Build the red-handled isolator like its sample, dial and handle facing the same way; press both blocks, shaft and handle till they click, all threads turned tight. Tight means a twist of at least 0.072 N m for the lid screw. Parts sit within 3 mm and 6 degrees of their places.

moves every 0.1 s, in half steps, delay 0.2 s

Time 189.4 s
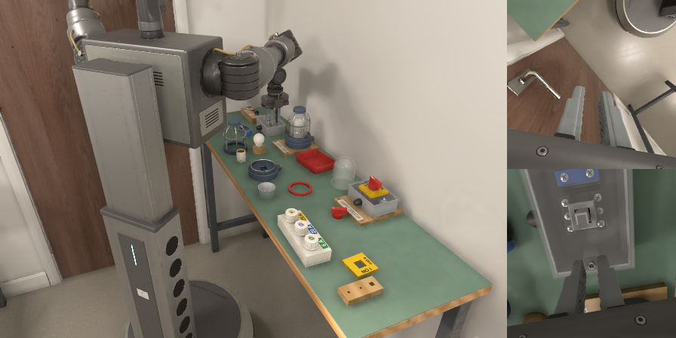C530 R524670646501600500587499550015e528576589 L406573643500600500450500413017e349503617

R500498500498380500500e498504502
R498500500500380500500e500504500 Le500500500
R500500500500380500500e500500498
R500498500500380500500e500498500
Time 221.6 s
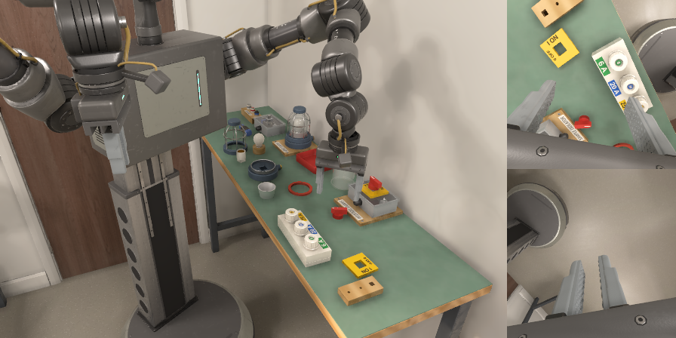C530 R449576386500600500512500401018e385505390 L552631446500600500408500538079e558535502

hold
hold
L515518493500484500500
L531540487500466500500
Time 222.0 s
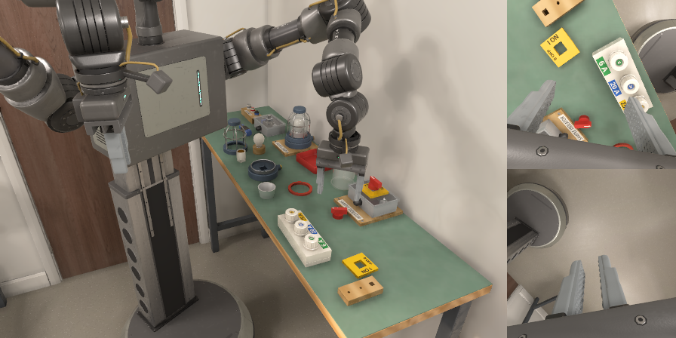C530 R449576387500600500512500401018e386505390 L553631446500600500408500538079e558535502

L550564481500450500500
L561578476498438500500
L561590474498430500500
L553594477500428500500
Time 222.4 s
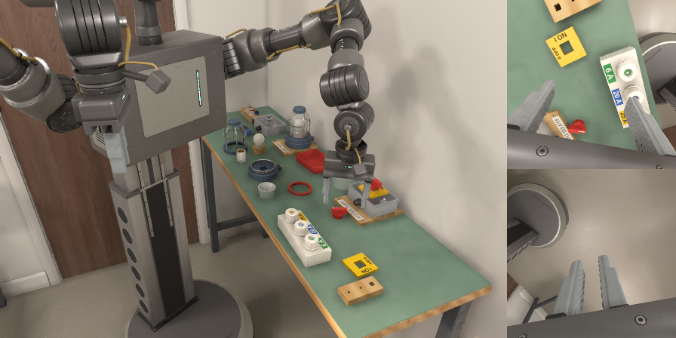C530 R449576387500600500512500401018e386505390 L558638444500600501402500518079e560542500

L538590484500436498500
L523576490498450498500
L511556495498468498500
L504538498
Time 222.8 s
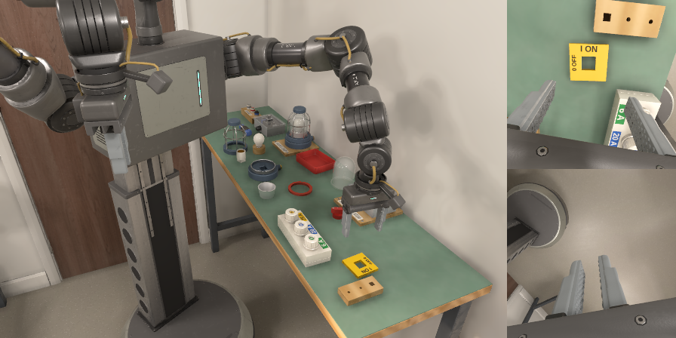C530 R449576386500600500512500401018e386505390 L569657439500600501404500471079e561560494

L500518500500496500500
hold
hold
L498500500
